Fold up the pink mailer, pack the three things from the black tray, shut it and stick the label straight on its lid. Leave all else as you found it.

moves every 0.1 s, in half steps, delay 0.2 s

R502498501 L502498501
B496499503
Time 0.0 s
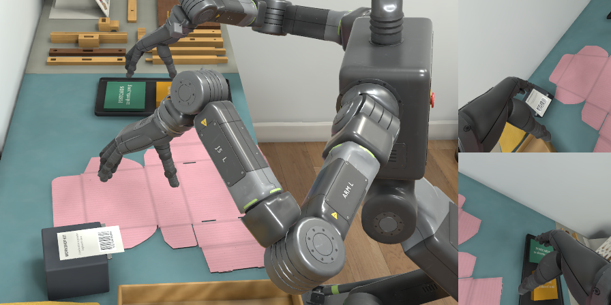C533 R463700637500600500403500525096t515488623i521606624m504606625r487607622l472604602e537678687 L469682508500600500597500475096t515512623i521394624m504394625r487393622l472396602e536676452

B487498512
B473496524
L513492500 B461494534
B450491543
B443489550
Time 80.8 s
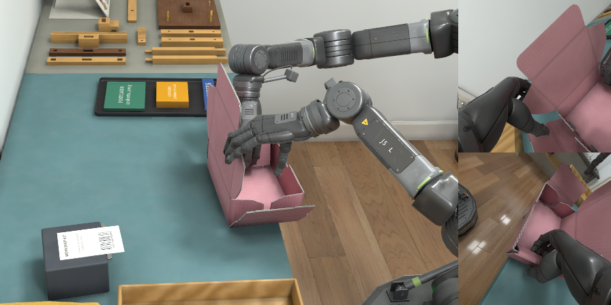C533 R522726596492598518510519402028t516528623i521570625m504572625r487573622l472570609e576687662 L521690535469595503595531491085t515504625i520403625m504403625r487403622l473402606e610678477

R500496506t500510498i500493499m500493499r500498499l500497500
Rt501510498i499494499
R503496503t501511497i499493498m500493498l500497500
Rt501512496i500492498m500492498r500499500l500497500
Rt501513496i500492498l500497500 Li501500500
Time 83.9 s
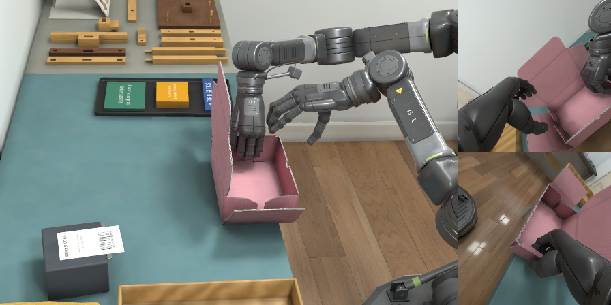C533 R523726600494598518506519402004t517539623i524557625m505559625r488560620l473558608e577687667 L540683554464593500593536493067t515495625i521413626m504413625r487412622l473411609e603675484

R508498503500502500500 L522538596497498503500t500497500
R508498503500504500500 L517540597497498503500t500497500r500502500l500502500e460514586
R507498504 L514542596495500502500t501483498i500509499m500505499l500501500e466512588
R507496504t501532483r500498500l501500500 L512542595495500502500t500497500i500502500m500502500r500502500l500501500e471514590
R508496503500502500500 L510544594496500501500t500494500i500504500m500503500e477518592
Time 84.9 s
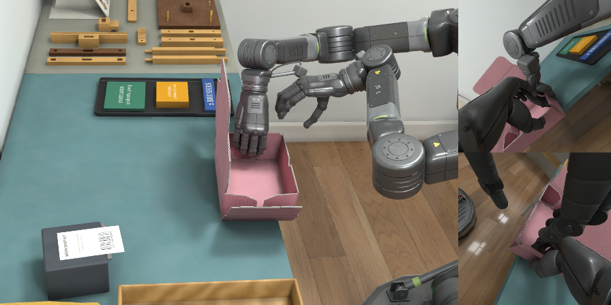C533 R526726602494598519501519402004t517539623i524557625m506559625r488560621l472559608e578687670 L547703600461592492592539492055t515488624i521418625m504418625r487417622l473415609e587682524

hold
hold
L503496497
L504496495
hold
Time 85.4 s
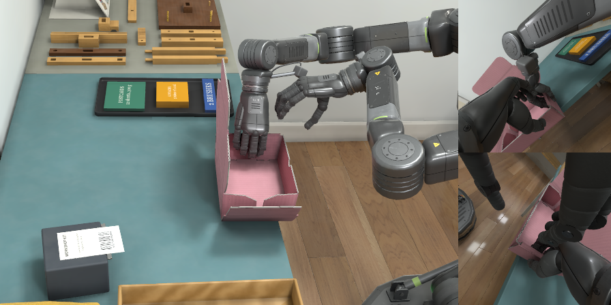C533 R526726601494598518501519402004t517539623i524557625m506559625r488560621l474559608e578688670 L547703600460592492592539492055t515489624i521418625m504418625r487417622l473415609e588682523

hold
hold
Rt501531484i495481491r500496499l499500500 B503499500
B510495499
B522490498
Rt505532483i504483493 B533485498
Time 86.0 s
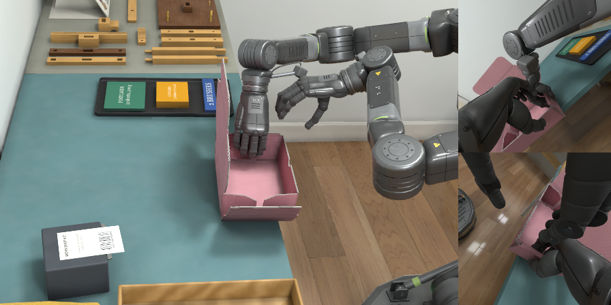C533 R525725601494598519502519402004t515539623i517557624m506558625r488559621l473559608e576688670 L547702600460591492592539492055t515489624i521418625m504418625r487417622l473415609e586682524

B542481498
B549477497
L500498500 B554475496
B555475496
B554475496
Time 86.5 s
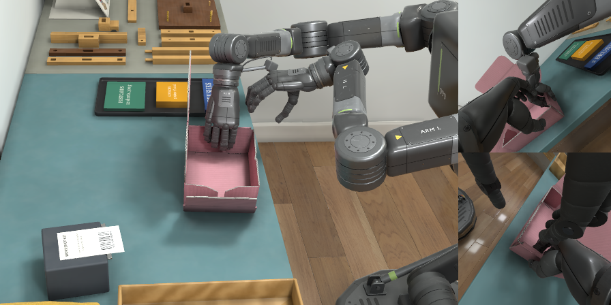C533 R503726610494598519501519402004t516539623i521557625m506558625r488558621l473559608e552688679 L524703608460592493592539491055t515489624i521418625m504418625r487417622l473415609e561682532

B552476496
B546479497
B538483498
R505494498 B528487498
B518492499
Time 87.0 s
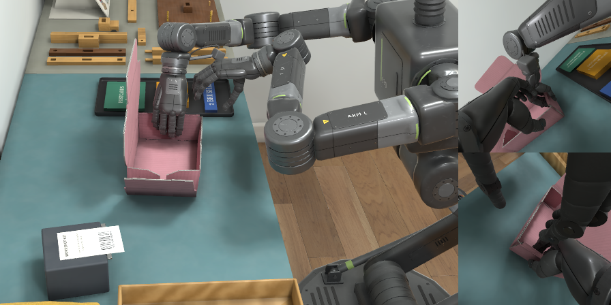C533 R472726622495598518499518402004t516539623i521557625m506558625r488558621l473559608e526688689 L493703620461592493592539489055t515489624i521418625m504418625r487417622l473415609e532682542

hold
hold
hold
hold
hold
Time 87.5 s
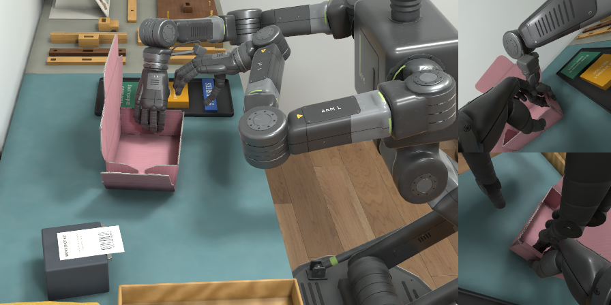C533 R468725624495598519499519402004t516539623i521557625m506558625r488558621l473559608e522688691 L489702621460591493591539489055t515489624i521418625m504418625r487417622l473415609e528682544

Rt502531484i498482492m499487493r501497499
hold
hold
R503498499 L501502496500502500500
R503504499t503526488i503485494m500488494r500498499 L491526489500512500500
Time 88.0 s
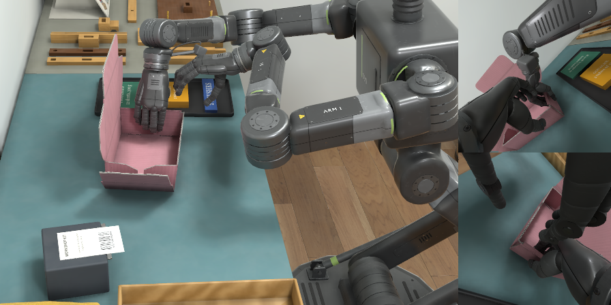C533 R468726624495598519499519402004t514539623i517557624m504558624r489557620l473559608e522688691 L489703621460592493592539489055t515489624i521418625m504418625r487417622l473415609e527682544

R501508498t503523490i503486495m500489495 L481550481500520500500
R501506498t502520491i502488495m500490495r500499500 L484556484502516501500
Rt501519493i500489496m501491496l500501501 L494548492502508501500
Rt500518493i500491496m501493496r499500500 L501536498
Ri500492497 L501526496e504508495
